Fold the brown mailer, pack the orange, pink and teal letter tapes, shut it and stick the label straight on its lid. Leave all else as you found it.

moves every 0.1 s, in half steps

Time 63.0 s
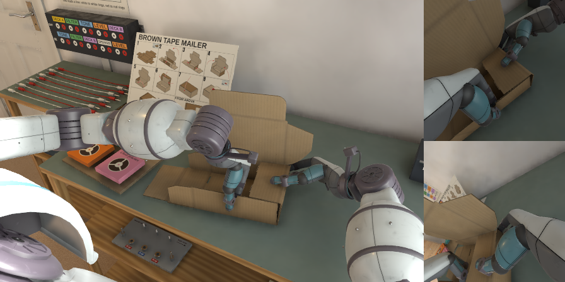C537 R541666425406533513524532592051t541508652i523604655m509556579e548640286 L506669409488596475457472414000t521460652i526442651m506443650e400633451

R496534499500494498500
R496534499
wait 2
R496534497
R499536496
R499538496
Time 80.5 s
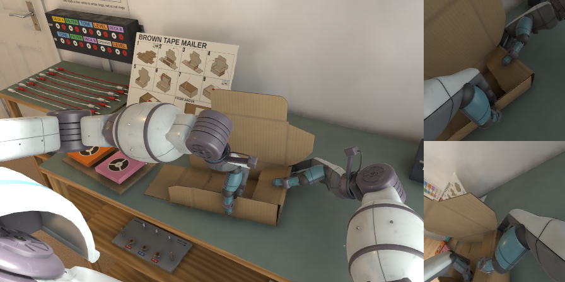C537 R541667424406533511522532592048t538512653i522604654m508555582e548640287 L506671409489596476457473414013t521467653i526433652m506434651e399634450

Rt484508500i500493500m500501497 Lt500510500i503480502m500484502
Rt484506500i500495500m500501500 Lt500509500i503484501m500483502
Rm500500503 Lt500510500i502487500m500483501
Rt483505501i499496500m500499505 Lt500510500i501488500m500485501
Rt484505501m500499505 Lt500511500i501489500m500487500
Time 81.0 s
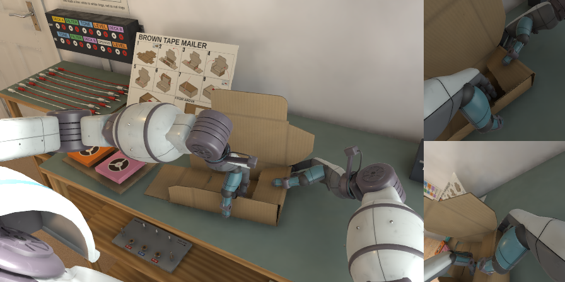C537 R541667424406533511522533592049t538510653i522605655m508555583e548640287 L506671409489596476457473414055t521482653i529406654m506407654e399634450

Ri499497500m500500504 Lt500511500i501489500m500489500
Rt484508500i500494500 Lt500507500m500492500
Rt484512500i500490500m500500499 Lt500503500
Rt485516500i501486500m500500496 Lt500499500
Rt484515500i500487500
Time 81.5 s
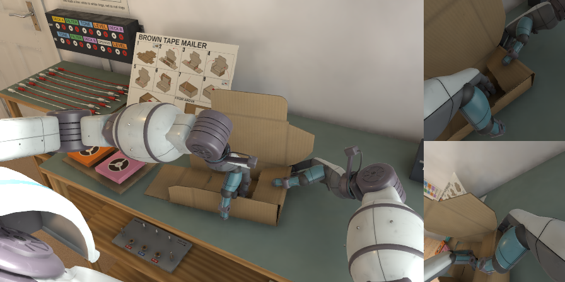C537 R541667424406533511522532592048t538511653i522605655m508555585e548640287 L506671409489596476457473414076t521492653i530396654m506395654e399634450

Rt484513500i500488500m500500496 Lt500497500
Rt484512500i500489500m500500497
Rm500501497 L504500503
Rt484513500
Rt484514499i500488499 L502498500
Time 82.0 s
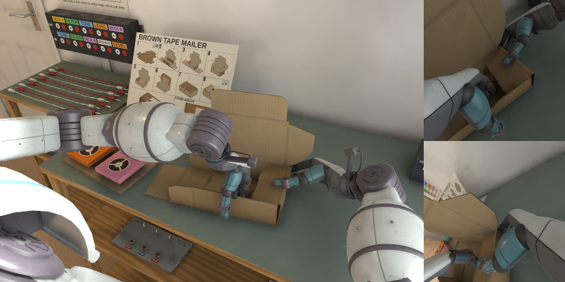C537 R541667424406533511522532592048t538511653i522605655m508555580e548640287 L506671409489596476457473414073t521489653i530396654m506395654e399634450

Ri500487499m500500499 L501484496504498499500e506476511
L497462493509494496500e515448521
Rt484512500i500489500 L496446491513492494500e519424528
Rt484510500i500492500 L496442489513492494500e526408527
Rt484508500i500494500m500500501 L500444488511496496500e526402525
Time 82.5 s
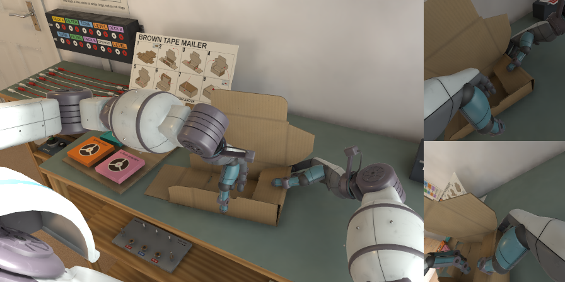C537 R541667424406533511522532592049t538511653i522604655m508555579e548640287 L505661408494599484461483409073t521489653i530396654m506395654e403619456

Rt484507501i500495500m500500503 L504452491511504496500e518410522
Rt484506501i500496500m500499504 L513462494509522496500e506412521
Rm500499504 L521472498507542495500e490428523
Rt484508500i500493500m500500503 L529480499505554495500e478456520
Rt484512500i500489500m500500501 L530486501503560494500e469486517
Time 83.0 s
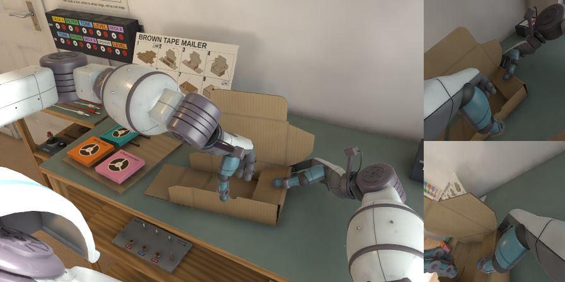C537 R541667424406533511522533592049t538511653i522605655m508555584e548640287 L509651406496600494438493422073t521489653i530396654m506395654e404599461

Rt484516499i500485499m500501498 L534486502503564494500e465504514
Ri500486499m500500497 L534486502503564494500e467504512
Rt484514500i500487500m500500497 L532488502503564494500e469496513
Rt484512500i500490500m500501497 L532492502501562494500e474492511
Rt484509500i500492500 L533498500501560494500e480496509
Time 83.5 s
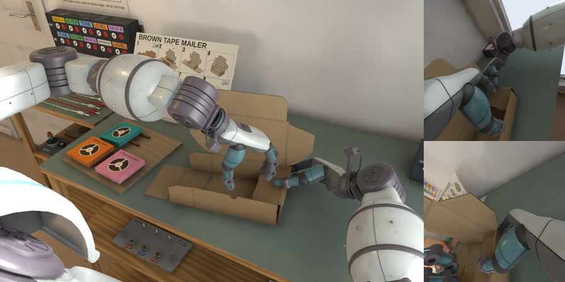C537 R541667424406533511522532592048t538511653i522604655m508555580e548640287 L517647406497600500405498469073t521489653i530396654m506395654e397597464

Rt484508500i500493500 L533502500499558496500e489498504
Rm500499501 L533504496498556498500e496502501
Ri500494500m500499502 L533506496498554498500e507500497
Ri500493500 L532510494498554498500e513502494
L531510496498554500500
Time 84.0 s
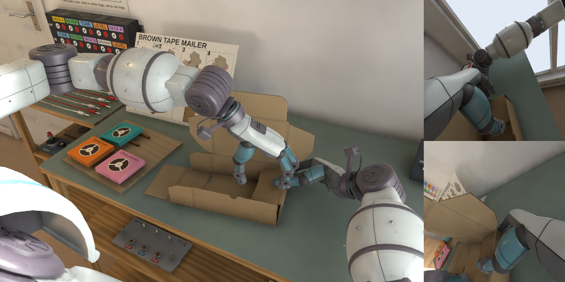C537 R541667424406533511522532592049t538511653i522605655m508555581e548640287 L525648404499600501402499520073t521489653i530396654m506395654e398595464

L531510496498550500500
L527508497498544500500
L521508498498532500500
L514504499498520500500
L510504500500512500500
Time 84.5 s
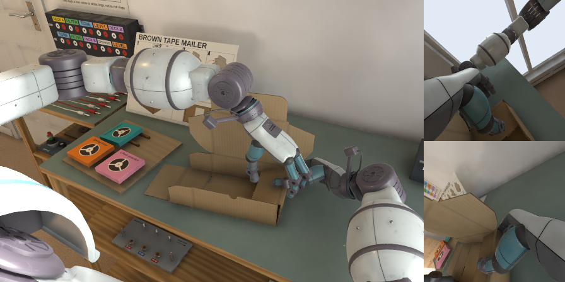C537 R541667424406533511522532592049t538511653i522605655m508555581e548640287 L530649403500600500415500553073t521489653i530396654m506395654e405598461

L506504501500506500500
hold
hold
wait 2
L504502503
L506504503
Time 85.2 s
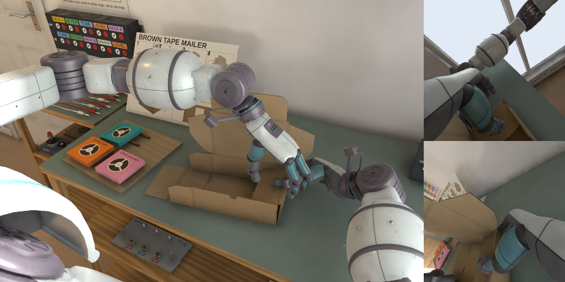C537 R541667424406533511522532592049t538511653i522605655m508555581e548640287 L531649403500600500417500555073t521489653i530396654m506395654e405599460

hold
hold
hold
L504520501t500497500i500503500m500502500
L504538501t500495500i500506500m500505500e500512498
L504546501t500495500
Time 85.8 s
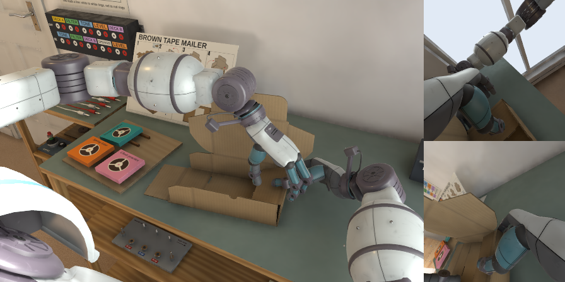C537 R541667424406533511522532592049t538511653i522605655m508555581e548640287 L531654403500600500417499555068t521487653i530399654m506397654e406601460

L504542501t500495500i500505500m500505500
L504544501t500496500i500505500m500505500
L504544501t500496500i500505500m500505500
L504540501t500496500i500504500m500505500
L504540501t500496500i500504500m500505500
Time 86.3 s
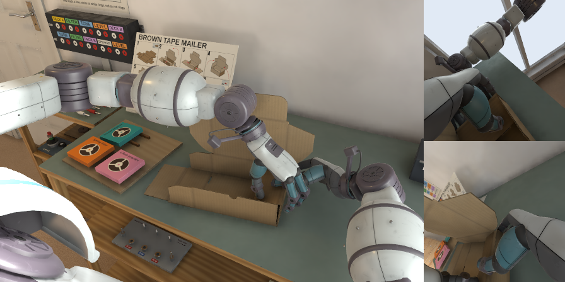C537 R541667424407534511523532592049t538511653i522605655m508555581e548640287 L532664403500600500417499555054t521481653i530406654m506405654e406606459

L506532499t501496500i500504500m500505500
Ri500494500 L506522499t501502500i500504500m500505500
Rt484508500m500500501 L506514499i500504500m500505500
Rt484507500i500495500 L506510501i500504500m500505500
Rt484506500i500496500m500500502 L506508501i500504500m500505500
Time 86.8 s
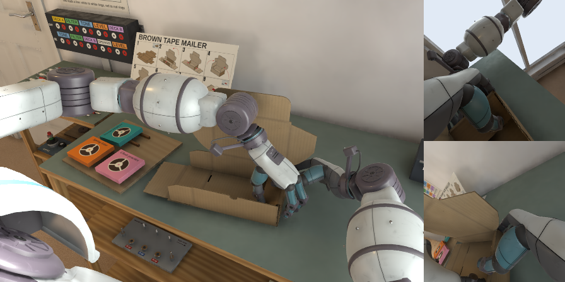C537 R541667424407534512523532592048t538511653i522604655m508555582e548640286 L532668402500600500417499555048t522482653i530413654m506413654e406609458

Rm500499503 L506510501i500504500m500505500
Rt484505500i499496500m500499503 L506510499i500504500m500505500e504496499
Ri499497500m500500503 L506508499i500504500m500505500
R500514498498496502500m500500503 L506506499i500504500m500505500
R502506500491496503500t484505501 L506510499i500504500m500505500
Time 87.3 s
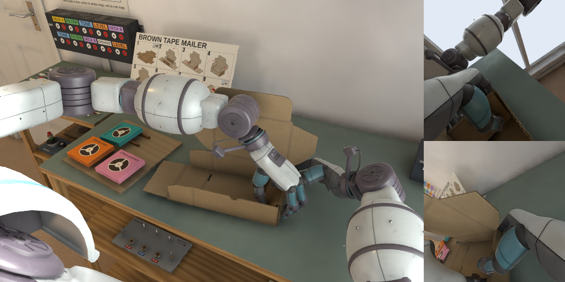C537 R541667424407534510522534591048t536511653i522605655m508554586e548639287 L533670402500600500417499555042t522482653i530419654m506421654e407609457

R504500503487496504500i500496500 L506510501i500504500m500505500
R506496503487496504500t489506500i500495500 L506508501i500499500m500505500
R504494503489496504500t493509500i501492500m500500499 L504508499m500505500
R504492503489496504500t496512499i501489500m500500497 L504508499m500505500
R504492503t498509499i501490500m500500496 L502506500t500486499i500508498m500503498
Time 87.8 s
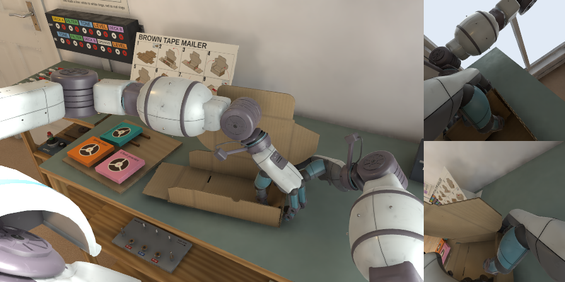C537 R541665425405532504519546587042t524516653i522603655m508554586e550636291 L535671402499600500417499555039t522482653i530419654m506427655e408610457

R502494500496498501500t498504500i500493500m500500496 Lt500474496i500515496m500506496
R500498500t498500500i500496500m500501497 Lt501466493i499520494m501509495
Rt498499500i500498500m500501500 Lt501475494i499517494m501509496
Rt498499500i500499500m500500502 Lt501480495i499519494m501512496
Rt498498500m500499504 Lt501480494
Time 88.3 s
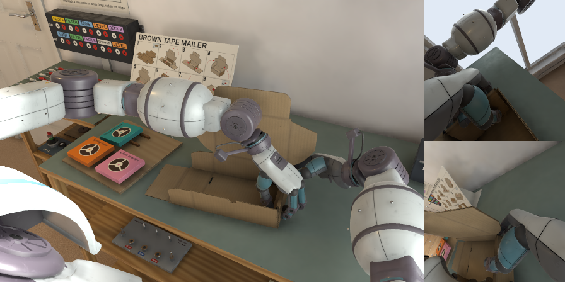C537 R542664425405531503519548586039t524518653i521601655m508555583e550635293 L535672402500600500417500555016t522466652i529427653m506432653e408610457

Ri500499500m500499504 Lt502478494i500520494m500512496
Ri500499500m500500504 Lt502476493i500519493m500512496
Rm500500503 Lt502475493i500519493m500512496
Rt497498500m500500503 Lt503474493i499519493m501512496
Li499519493m501512495
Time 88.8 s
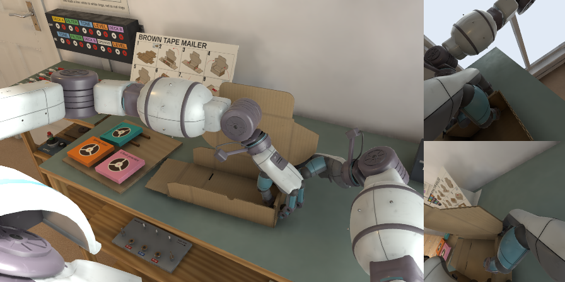C537 R542664425405531503519548586041t524517653i521603655m508554589e550635293 L535672402500600500417500555003t521460651i529435653m506438653e408610456

Ri500498500 Lt503477493i500518493m501512495
Rm500500501
hold
Rm500500501
R500506498504498499500 Lt501474491i495515493
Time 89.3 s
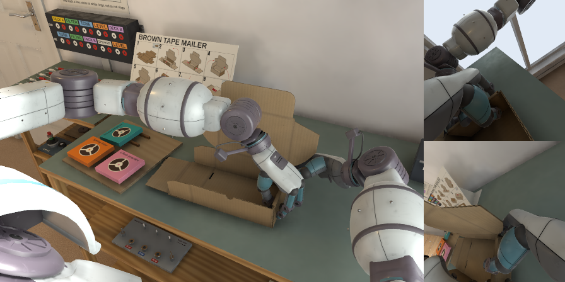C537 R541664425405531503519548586043t524516654i521603655m508554591e550635293 L535671402500600500417500555003t524462652i535437653m505440653e408610457

R500510498509498497500e497504491
R499514496511500498500e498506489 L500502500
R499516496513500498500 L500506500
R499520496513500498500 L502508500
R499524494513500498500 L502510500
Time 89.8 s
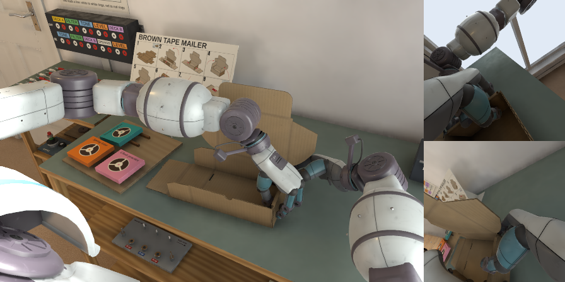C537 R541665425406533506520540590043t532514654i521602655m508554591e549637291 L534671402500600500417500555003t523462652i533437653m505440653e408610457

R499526494514498499500 L502512500
R497528493515498497500 L502514502
R497526495511500498500 L502516502
Rm500500501
hold
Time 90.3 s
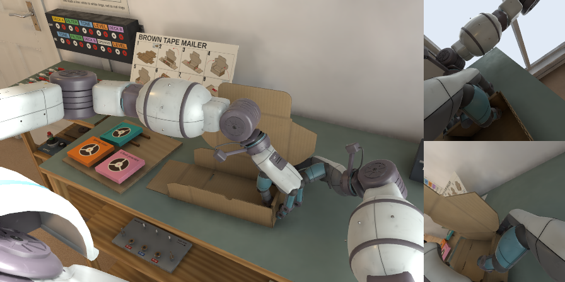C537 R541666424406533508520533592043t539514653i521602655m508554591e548639289 L534672402500600500417500555003t523462652i533437653m505441653e408610456

hold
hold
hold
R497514491507502497500
R496508487509506497500
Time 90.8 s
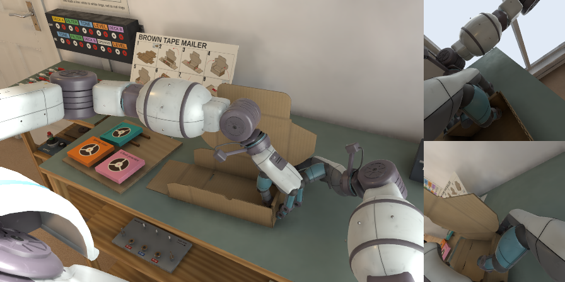C537 R541666424406534509520533592043t539515653i521602655m508554592e548639288 L534672402500600500417500555003t523462652i533437653m505441653e408610456

R494502487508508499500
R495498485506508499500 Li496516493
R496494487506510499500i501497500
R496494487506508499500
R498506489 Lt501474491i501514493
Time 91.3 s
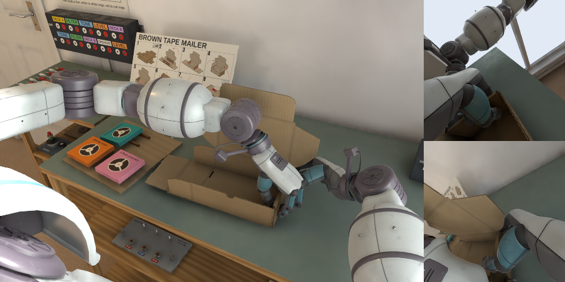C537 R540664422408534517528531591043t528518654i521608654m508554592e548638280 L535672402500600500417500556002t523462652i526437653m505440653e408610456

R501516496504502501500
R500524498
R500530498500500500500
R500534498
R501536496500498502500
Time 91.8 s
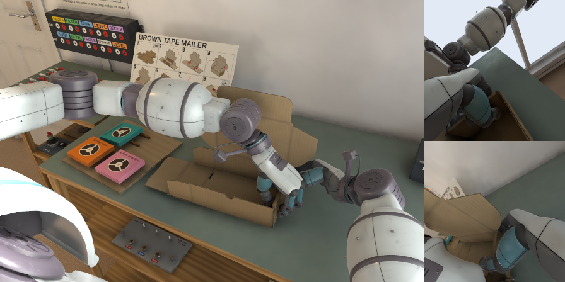C537 R540666422408534518529531591045t535514653i522606655m508554592e548639280 L534672402500600501417500556002t523462652i527437653m505440653e408610456

R501532496500498500500 Lt500474491
hold
Rt483504500i499495500m500500499
Rt483505500i499494500m500500498
Ri500493500m500500497
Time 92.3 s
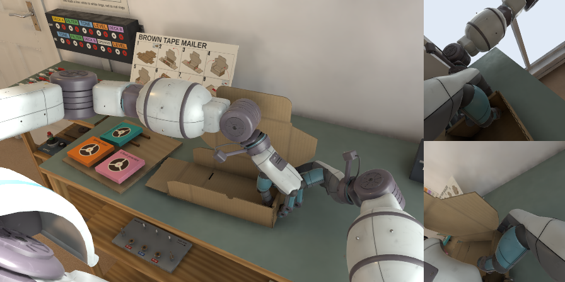C537 R540667422408534518529532590047t538513653i522605655m508554590e548639281 L534672402500600501417500556002t523462652i527437653m505440653e408610456

Rt483505500m500500497 Lt499474491
R501522496500498500500t487505500i500494500
R504514503487496506500t487503500i500496500 L501514504500496502500
R506502511472494509500t487499500i499499500m500500503e517476540 L499514504500492502500
R509490516463494512500t488497500i499501500m500500505 L497514506500492502500
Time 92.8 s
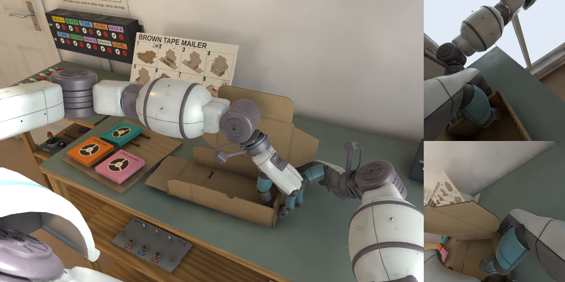C537 R541666423406532511525546585048t530511653i522605655m508554590e550636285 L534672402500600501415499553002t522462652i527437653m505440653e408610456

R515482517463494512500t489498500i499501500 L495512505498492500500
R525480511470494509500t491498500 L495512505498490500500t498474491
R539482499479496504500t496499500 L495512505500490502500
R555488486 L495512505500490502500
R563494475498498498500 L495512503500492502500
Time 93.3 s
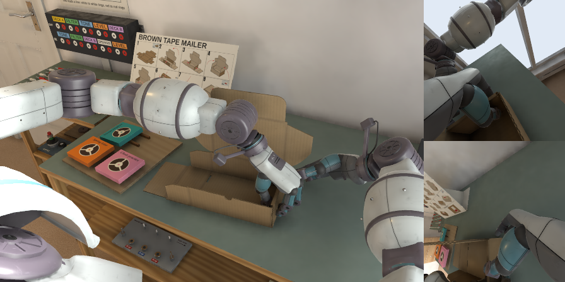C537 R551661422404527502520564575051t521509653i521606655m508554593e553630295 L534672402500600500411500546003t521462652i527438653m505439653e406610457

R562492473510488492500t501501500 L495512503500494500500
R554488473519478483500
R545482478525466476500e508480522
R538478479530458471500e509476528
R535476478532456469500e509478528
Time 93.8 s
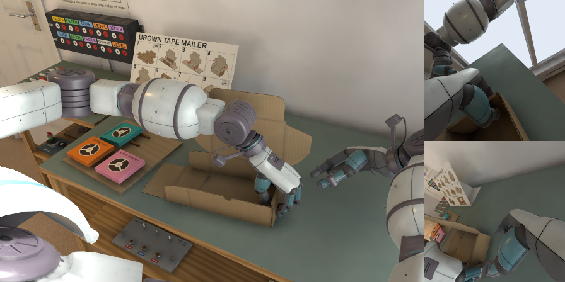C537 R563658415411543487510546588050t521510653i521606655m508554593e555626300 L534672402500600501411500545003t521462652i527438653m505439653e406610458

R533478477532456469500e506480521
R530480479529460473500e507482519
R525484484524466478500e506486513
R516490489515476484500
R509496494508486491500
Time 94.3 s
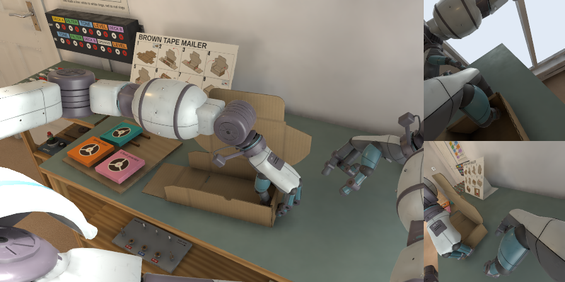C537 R571654409431567474486523596050t521510653i521606655m508554593e556622303 L533672402500600501411500545003t521462652i527438653m505439653e406610458

R507498497505492495500
R504498499
R502500500500498500500
Lt498474491
hold
R500500500500500500500
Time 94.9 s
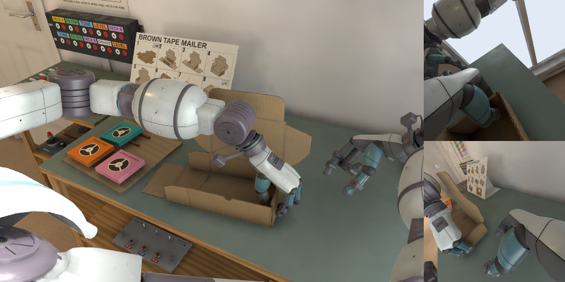C537 R572653408432569473484521596050t521510653i521606655m508554593e557621304 L533672402500600501411500545003t521462652i527438653m505439653e406610458

hold
R500500498502500498500 L500512502
R499488484508504487500 L511512498498502502500
R498476465516510477500 L524512492500506502500
R498468453519512471500 L531512487500508502500e534500482
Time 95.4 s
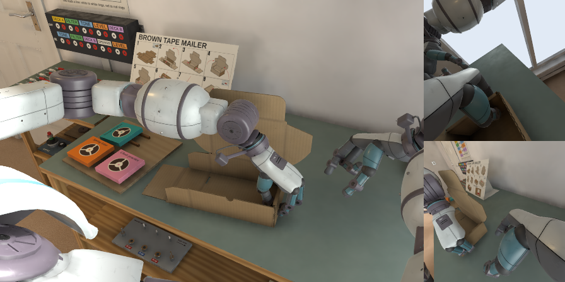C537 R571651405439576480489517598050t521510653i521606655m508554593e557620293 L535672402500600500412500547003t521462652i527438652m505440653e408610457

R496468453522512469500 L535512484500510500500
R496468457521514471500 L535512486500510500500
R493472460521512473500 L533512488498510500500
R492474464519510475500 L530512489498508500500t497473490m502509495
R493478470516508479500 L528512491500506500500
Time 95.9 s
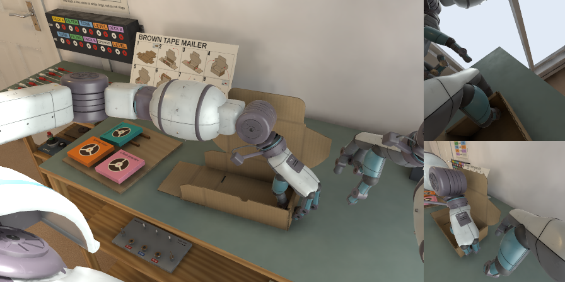C537 R571643395461592500501500600050t521510653i521606655m508554593e556610264 L544672399500600500416500554003t521462652i527438652m506440653e417610451

R498486479511506486500 L519512493500504500500
R498494487508504491500 L511512496500504500500
R499498496 L506512499
R502498498502502498500
R502502500
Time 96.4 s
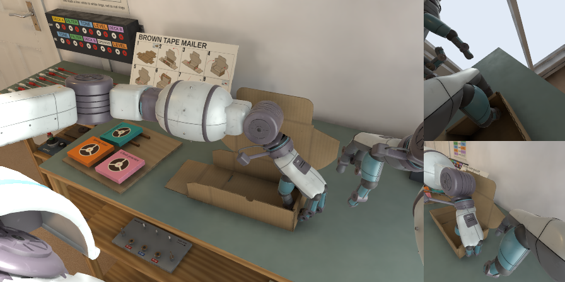C537 R570640392469595508505493600050t521510653i521606655m508554593e555604255 L547672398499600501417499556003t521462652i527438652m507440653e420611450

hold
hold
hold
Lt498486496i502507497m500505498
Lt499500500i500501500m500501500
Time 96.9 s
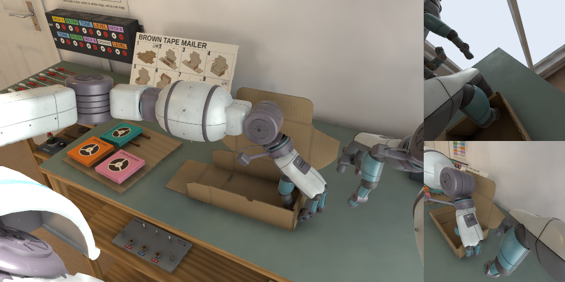C537 R570641392469595508505493600050t521510653i521606655m508554593e555604255 L547672398500600501417499556004t521463652i527438653m507440654e420611450

Lt500501500i499499500m500499500
Li499499500
Lt500499500i500499500m500499500
Lt500500499i500498500m500498500
Lt500503500i499494500m500494500
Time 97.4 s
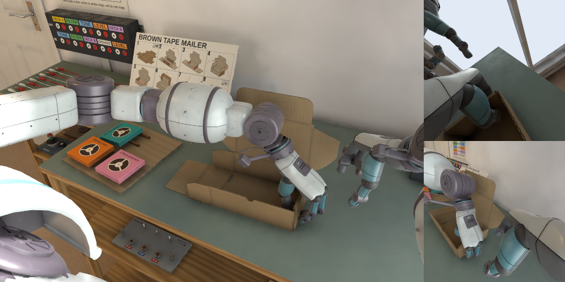C537 R570641392469595508505493600050t521510653i521606655m508554593e555604255 L547673398499600500417499556008t521465652i526435653m507437654e420611449

Lt500507500i500486501m500486500
Lt500510500i501485501m500486500
Lt500506500i501487501m499484501
Lt500501501i503492501
Lt500497501
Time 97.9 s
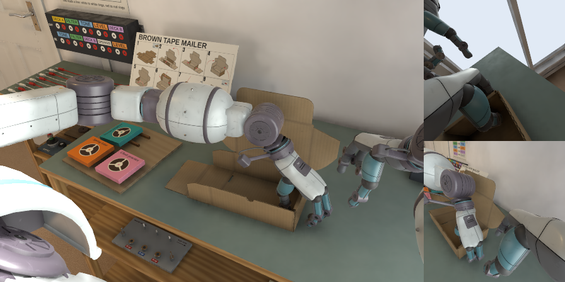C537 R570641392469595508505493600050t521510653i521606655m508554593e555604255 L547673398499600500417499556036t521473653i528417654m506417654e420611449

L498484498
L496452497500498500500t500497500e498468512
L494426497500496500500t500497500e497454516
L494420497500496500500e498454514
L495428495500496500500e498462510
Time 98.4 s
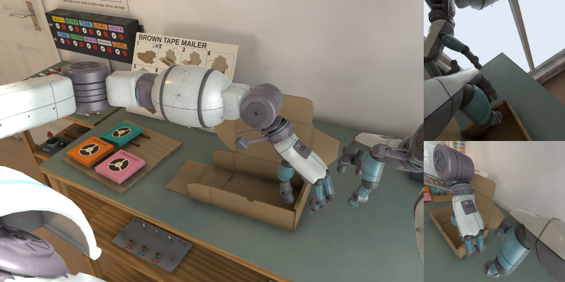C537 R570641392469595508505493600050t521510653i521606655m508554593e555604255 L546658397500600501416500554032t521469653i529416654m506416655e419604452

L497438495t500499500e499466508
L496454497498498502500e499474506
L498468500
L498482500
L498490498
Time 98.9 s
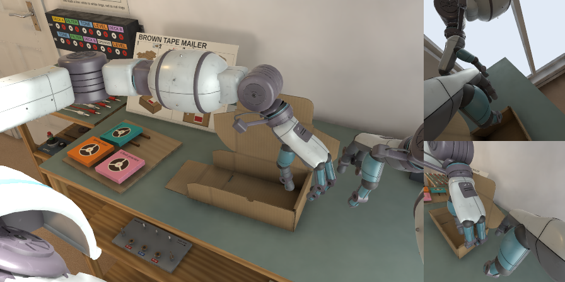C537 R570641392469595508505493600050t521510653i521606655m508554593e555604255 L545649396499600500415500553032t521468653i529416654m506416655e419597454

hold
hold
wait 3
L498498500
hold
hold
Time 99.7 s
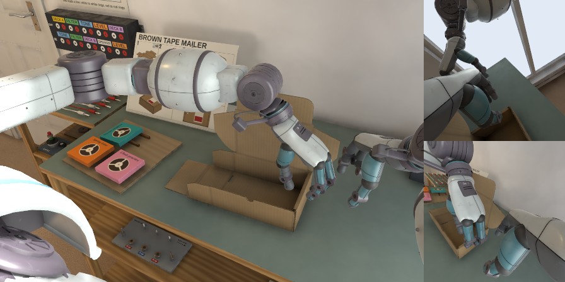C537 R570641392469595508505493600050t521510653i521606655m508554593e555604255 L545648396499600500415500553032t521468653i529416654m506416655e419597454

hold
Lt500501500i500497501m500501499
Lt500511502i499486503m500510493
Lt500526502i496473502m501523474
Lt500536500i493463498m502525456
Lt501533497m502515454
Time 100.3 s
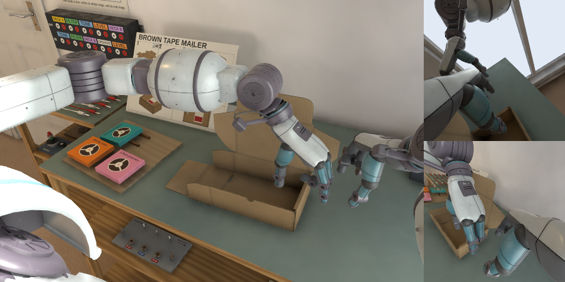C537 R570641392469595508505493600050t521510653i521606655m508554593e555604255 L545648396499600500415500553067t521499655i524381656m507442617e419597454

Lt500521496i496483496m501506468
Lm501502486
Lm500502494
hold
Rt500504500i500496500 L487498506t500493501i500503501m500500498
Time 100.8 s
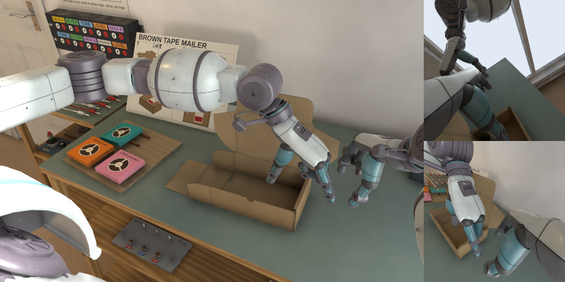C537 R570641392469595508505493600050t521510653i521606655m508554593e555604255 L544648396499600500415500553084t521514652i522371653m508446594e419597454

Rt500508500i500493500 L463492516496502497500t500489502i500506502
R500498500t500510500i500490500 L444486527491504494500t500487501i500509502
Rt500511500i500489500 L440486530489506494500t500489500i500510501
R498498502t500502500i500497500 L440486528491506494500t500490500i500510500e436512529
Rt500511499i501488499m500500497 L442486526491506496500t500490499i500509499e434508527
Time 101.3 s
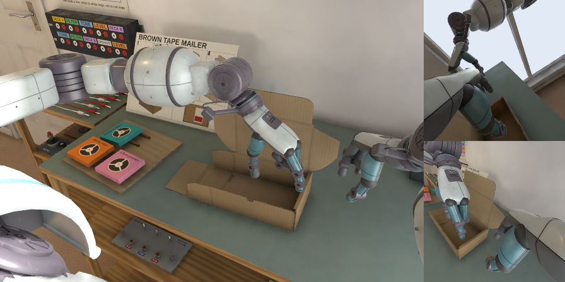C537 R570641392469595508505493600033t522521653i522594655m508554593e555604255 L530644403504600493418508556058t522495653i522386655m508445593e403601461

Rt500499500i500498500m500501500 L443488524491504496500t500491499i500509500
R500498500t500502500i500498500m500500501 L443492524491504496500t501490493i500510497
R486502510501504496500t500504500i500496500m500500501 L441498524493502495500t502489485i501510491
R469506523501510492500t501515498i502485498m500500497 L443502522493500493500t502490482i501510486
R456510531504512489500t500501500i500501500m500500501 L444510516494498491500t501494487i502509484e426522513
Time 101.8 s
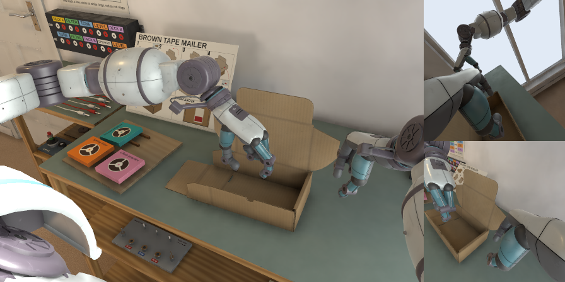C537 R566642395473596510509492599015t522532652i523582654m508554591e555604254 L515643408511598486419517557032t524477636i523404643m508445593e384606466

R451508534506514487500 L447514513494496491500t500494494i502509489e425522511
R451510534504516487500m500500502 L447518513494496491500t500494498i502509495e424524506
R451510536504516487500 L447518513496496489500t500497499i500503499
R450510538506514487500 L445518512496494489500t500497500i500504500
R449514535504514487500t500499500 L445520510496494489500t500499501i500501500
